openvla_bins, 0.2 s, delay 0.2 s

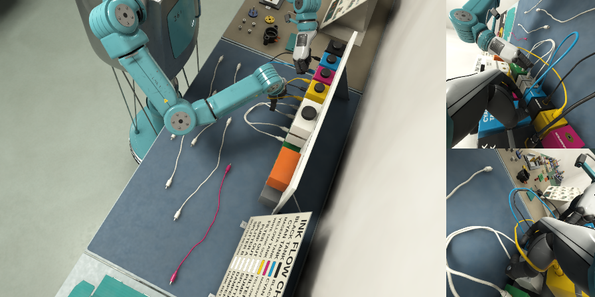R 196 -161 1196, 19 63 75, 41 -74 53, 20, tips 20 20 106, 18 66 108, 6 43 74. L 295 -277 1190, 42 58 70, 43 -80 41, 0, tips 18 -36 106, 19 -56 107, 7 -43 69. Base. Camera 1088, 6 -43 -90

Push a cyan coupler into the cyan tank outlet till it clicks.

116 128 123 132 142 142 52 129 128 127 128 128 128 128 128 128 118 121 128 121 115 107 29 128 128 128 128 128 128 128 128 129 128 128 128
